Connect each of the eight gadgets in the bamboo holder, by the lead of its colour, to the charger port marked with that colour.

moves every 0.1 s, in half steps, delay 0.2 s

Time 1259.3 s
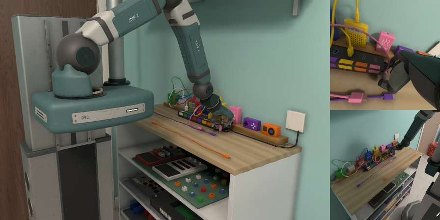C515 R563594532494595532598500519002t518534606i518558608m507545565e504467482

R501502498491488496500
R501502498491488496500
R501502498489488498500
R503500499489488498500
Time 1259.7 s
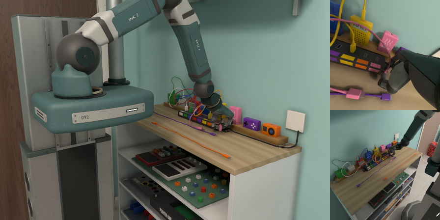C515 R563594531493597524596500528002t519534606i518557608m507545564e504467482

R503500499491486496500
R501502498491486496500
R501502498491488496500
R501500498491488496500
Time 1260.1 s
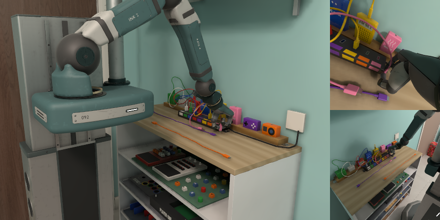C515 R563594531494598516593500537002t519534607i518557608m507545564e504467482

R500500500491488496500
R500502500
R500502500498498499500
hold
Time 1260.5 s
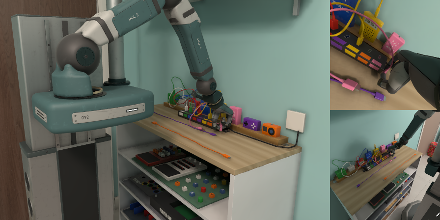C515 R563594531495599510590500544002t519534607i518557608m507545564e504467482

hold
hold
R501502498
R502502497
R502502497
